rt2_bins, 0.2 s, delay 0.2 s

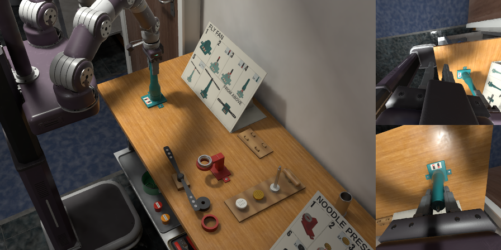R 442 82 975, 1 0 -100, 4 100 0, 29. L 273 320 1059, 0 0 -100, 95 -31 0, 24. Base. Camera -108 -1237 2121, 33 61 -72, 88 -48 0

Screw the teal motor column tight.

0 128 128 128 128 129 43 255 128 128 128 128 128 128 191 128 128 128
